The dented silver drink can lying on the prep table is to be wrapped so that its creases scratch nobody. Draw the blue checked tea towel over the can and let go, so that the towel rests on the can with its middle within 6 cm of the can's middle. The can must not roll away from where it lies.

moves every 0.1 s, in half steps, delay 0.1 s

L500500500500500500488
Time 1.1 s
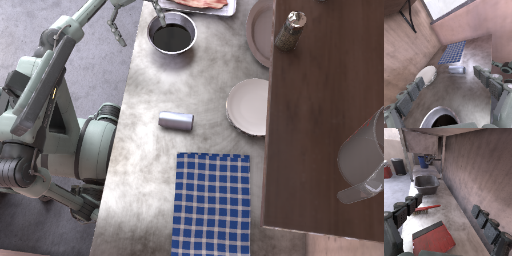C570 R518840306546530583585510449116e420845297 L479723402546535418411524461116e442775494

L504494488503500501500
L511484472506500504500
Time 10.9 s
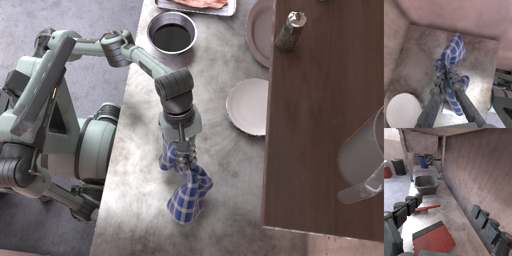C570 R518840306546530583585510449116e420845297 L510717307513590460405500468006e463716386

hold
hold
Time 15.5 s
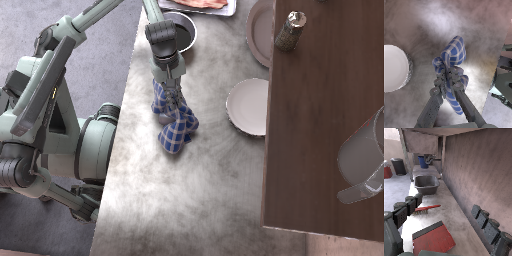C570 R518840306546530583585510449116e420845297 L501744359514593467408500461006e469724451

L500554500
L500550500
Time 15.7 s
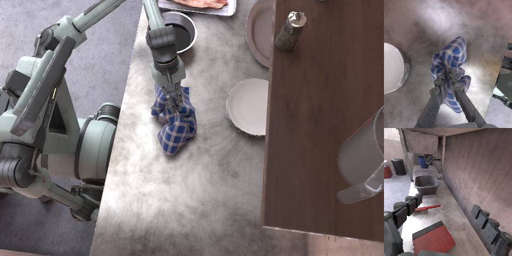C570 R518840306546530583585510449116e420845297 L501750359514593467408500461006e470727453

L500542500e500512511
L500524500
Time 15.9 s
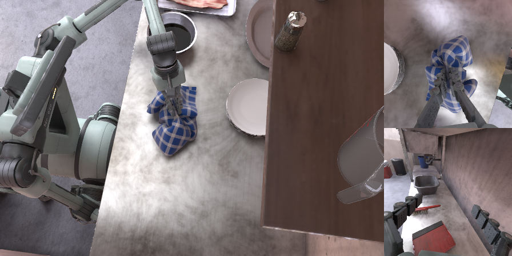C570 R518840306546530583585510449116e420845297 L501755359514593467408500461006e471730455

hold
hold
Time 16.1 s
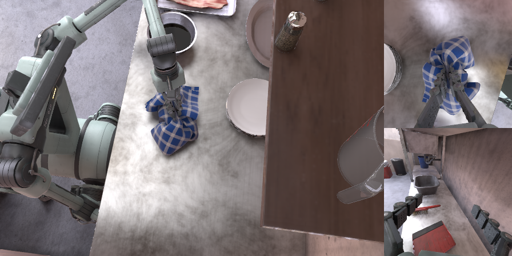C570 R518840306546530583585510449116e420846297 L501757359514593466408500461006e470730456

hold
hold
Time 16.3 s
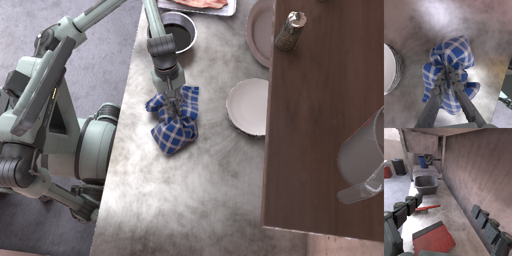C570 R518840306546530583585510449116e420846297 L501757359514593466408500461006e470730456

L500502500500498500523
L500502500500498500540
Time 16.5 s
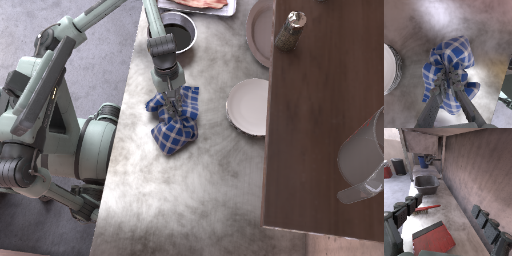C570 R518840306546530583585510449116e420846297 L501757359514593466408500461006e470730456

L501502502503498501540
L501502502503498501540
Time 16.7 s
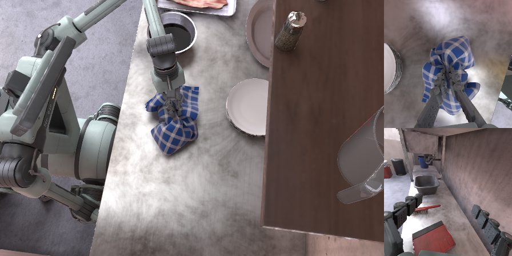C570 R518840306546530583585510449116e420846297 L501757359514593466408500460006e470730456

L500502500500500500540
L499500498500500500540
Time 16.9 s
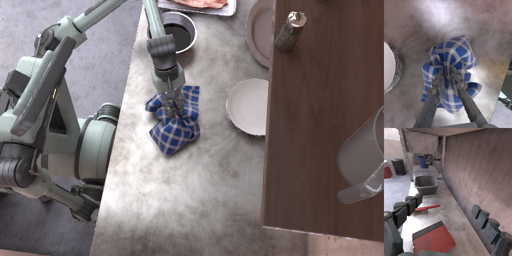C570 R518840306546530583585510449116e420846297 L501758359514593467408500460021e470730456

L499502498500498500540
L501504497500500500540
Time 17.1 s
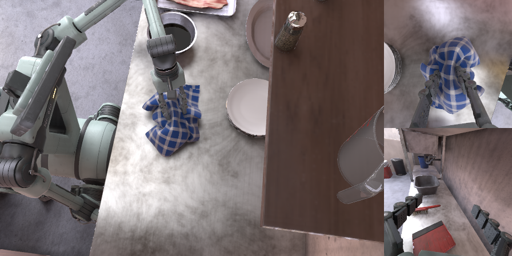C570 R518840306546530583585510449116e420846297 L501758359514593467408500460046e470730455

L502504499500500500540
L501506497500500500540
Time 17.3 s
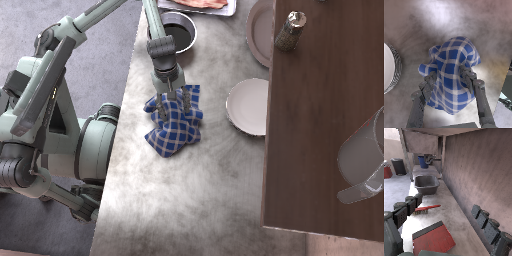C570 R518840306546530583585510449116e420846297 L501758359514593467408500460068e470730455

L500510496500500500540
L501508497500500500528
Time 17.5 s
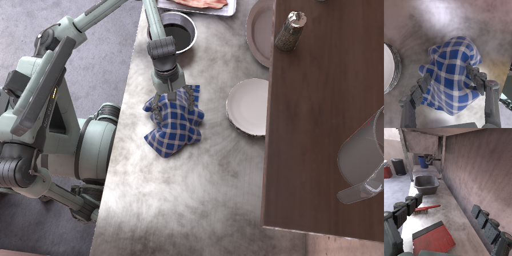C570 R518840306546530583585510449116e420846297 L501759358514593467408500460095e471731455

L501482497
L498452501
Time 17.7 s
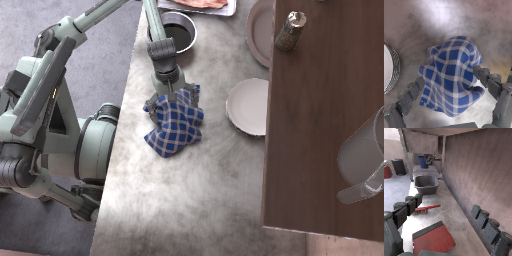C570 R518840306546530583585510449116e420846297 L502759358514593467408500460116e471731455

L491426505500502500500
L485410510
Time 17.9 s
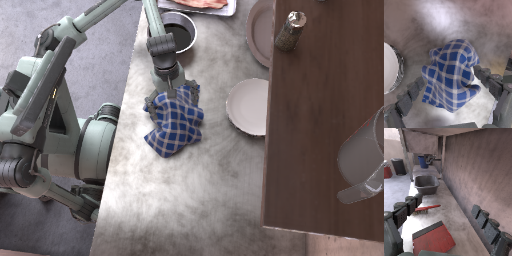C570 R518840306546530583585510449116e420846297 L501752358514593467408500460116e470729454

L471410515500502500500
L463418520
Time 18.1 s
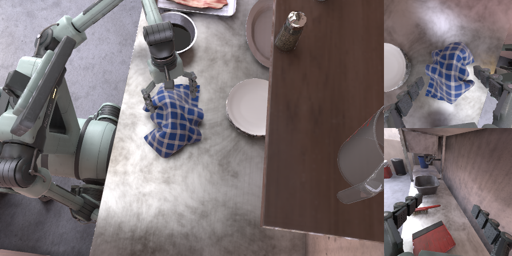C570 R518840306546530583585510449116e420846297 L499742360514593467408500461116e469725453

L467434521
L474456516
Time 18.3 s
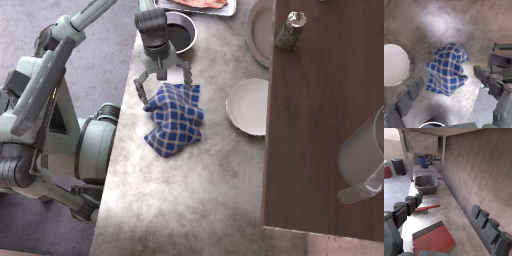C570 R518840306546530583585510449116e420846297 L495733362514593467408500461116e467721452

L484480508
L495494504e493490503
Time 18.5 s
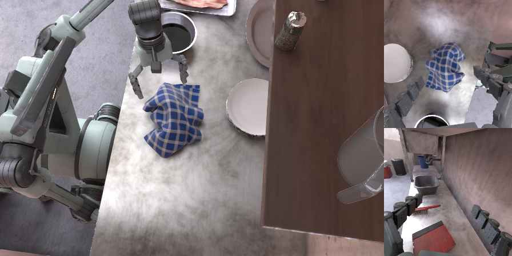C570 R518840306546530583585510449116e420846297 L492729363514593467408500461116e465719452

hold
hold
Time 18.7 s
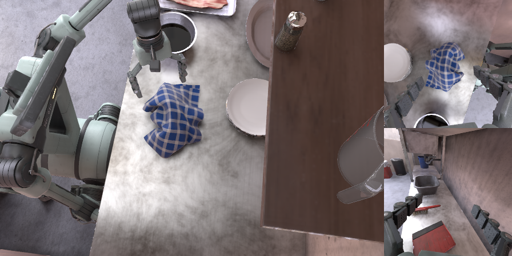C570 R518840306546530583585510449116e420845297 L492729364514593467408500461116e464718453

hold
hold
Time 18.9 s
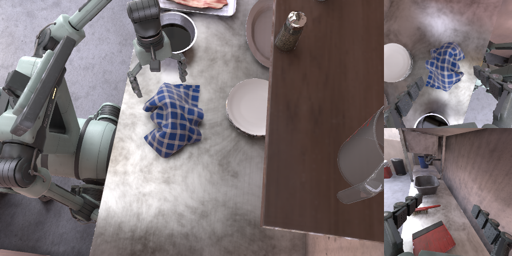C570 R518840306546530583585510449116e420845297 L492729364514593467408500461116e464718453

hold
hold
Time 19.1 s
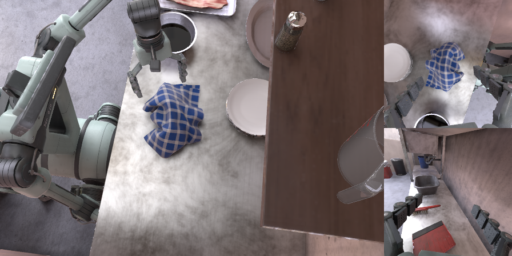C570 R518840306546530583585510449116e420845297 L492729364514593467408500461116e464718453

hold
hold
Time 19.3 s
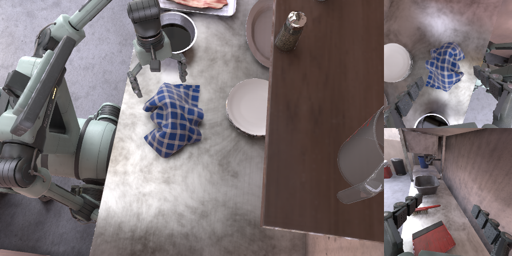C570 R518840306546530583585510449116e420845297 L492729364514593467408500461116e464718453

hold
hold
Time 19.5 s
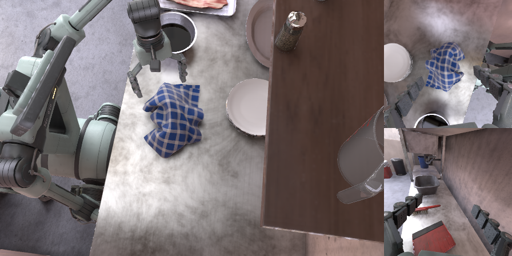C570 R518840306546530583585510449116e420845297 L492729364514593467408500461116e464718453

hold
hold
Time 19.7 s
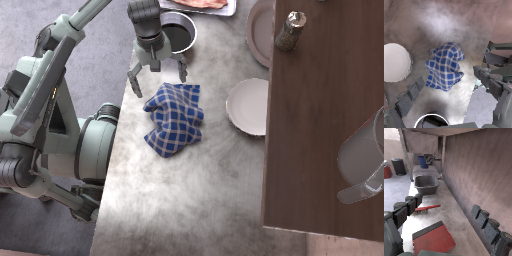C570 R518840306546530583585510449116e420845297 L492729364514593467408500461116e464718453

hold
hold
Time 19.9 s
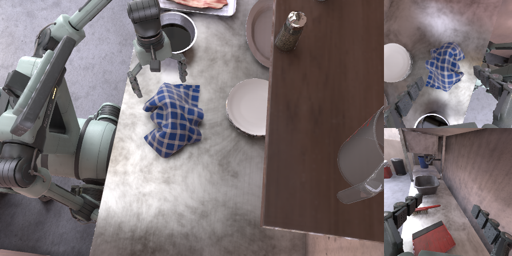C570 R518840306546530583585510449116e420845297 L492729364514593467408500461116e464718453

done
